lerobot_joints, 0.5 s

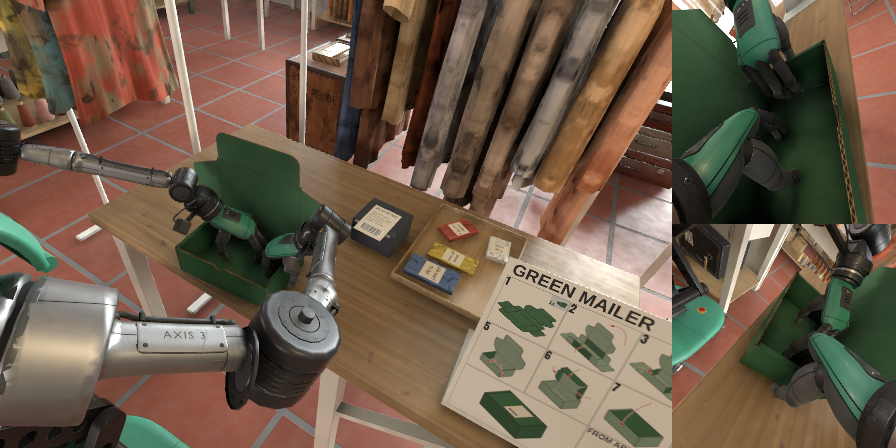R joints 54 42 -69 69 -78 64 101, 490 -188 36, 0 -3 -100, -2 100 -3, 28, tips 15 25 124, 21 68 126, 4 69 125, -13 69 122, -28 71 109. L joints 60 17 -87 68 69 -37 -9, 508 -58 17, 1 0 -100, -50 87 -1, 58, tips 16 -9 124, 24 -83 125, 6 -83 125, -9 -40 66, -21 -39 60. Torso joints 343. Base. Camera 26 -529 714, 68 32 -66, 49 -87 7
{"right_j1.pos": 54.3, "right_j2.pos": 41.7, "right_j3.pos": -69.2, "right_j4.pos": 68.7, "right_j5.pos": -77.7, "right_j6.pos": 64.3, "right_j7.pos": 100.8, "right_grip.pos": 30, "right_thumb_x.pos": 15.1, "right_thumb_y.pos": 25.3, "right_thumb_z.pos": 124.3, "right_index_x.pos": 20.9, "right_index_y.pos": 68.4, "right_index_z.pos": 125.5, "right_middle_x.pos": 3.8, "right_middle_y.pos": 68.9, "right_middle_z.pos": 125.4, "right_ring_x.pos": -12.7, "right_ring_y.pos": 68.8, "right_ring_z.pos": 121.6, "right_little_x.pos": -27.7, "right_little_y.pos": 70.9, "right_little_z.pos": 109.3, "left_j1.pos": 60.4, "left_j2.pos": 16.8, "left_j3.pos": -86.7, "left_j4.pos": 68.1, "left_j5.pos": 69.0, "left_j6.pos": -36.6, "left_j7.pos": -9.2, "left_grip.pos": 61, "left_thumb_x.pos": 15.6, "left_thumb_y.pos": -9.3, "left_thumb_z.pos": 124.1, "left_index_x.pos": 23.9, "left_index_y.pos": -83.0, "left_index_z.pos": 125.3, "left_middle_x.pos": 6.5, "left_middle_y.pos": -82.6, "left_middle_z.pos": 125.0, "left_ring_x.pos": -9.5, "left_ring_y.pos": -39.9, "left_ring_z.pos": 65.6, "left_little_x.pos": -20.9, "left_little_y.pos": -39.4, "left_little_z.pos": 59.7, "t1.pos": 343.3, "forward.pos": 0.0, "left.pos": 0.0, "turn_left.pos": 0.0}

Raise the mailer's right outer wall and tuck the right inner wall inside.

{"right_j1.pos": 58.6, "right_j2.pos": 45.3, "right_j3.pos": -67.0, "right_j4.pos": 73.3, "right_j5.pos": -75.0, "right_j6.pos": 70.8, "right_j7.pos": 102.9, "right_grip.pos": 31, "right_thumb_x.pos": 15.2, "right_thumb_y.pos": 24.9, "right_thumb_z.pos": 124.3, "right_index_x.pos": 20.8, "right_index_y.pos": 68.8, "right_index_z.pos": 125.5, "right_middle_x.pos": 3.9, "right_middle_y.pos": 69.2, "right_middle_z.pos": 125.4, "right_ring_x.pos": -12.7, "right_ring_y.pos": 69.1, "right_ring_z.pos": 121.6, "right_little_x.pos": -27.7, "right_little_y.pos": 71.3, "right_little_z.pos": 109.3, "left_j1.pos": 59.6, "left_j2.pos": 16.0, "left_j3.pos": -86.9, "left_j4.pos": 66.2, "left_j5.pos": 69.8, "left_j6.pos": -35.9, "left_j7.pos": -10.8, "left_grip.pos": 45, "left_thumb_x.pos": 13.6, "left_thumb_y.pos": -17.3, "left_thumb_z.pos": 124.1, "left_index_x.pos": 23.7, "left_index_y.pos": -83.9, "left_index_z.pos": 125.5, "left_middle_x.pos": 6.5, "left_middle_y.pos": -86.1, "left_middle_z.pos": 126.0, "left_ring_x.pos": -9.5, "left_ring_y.pos": -39.9, "left_ring_z.pos": 65.5, "left_little_x.pos": -20.7, "left_little_y.pos": -39.4, "left_little_z.pos": 59.9, "t1.pos": 342.8, "forward.pos": 0.0, "left.pos": 0.0, "turn_left.pos": 0.0}
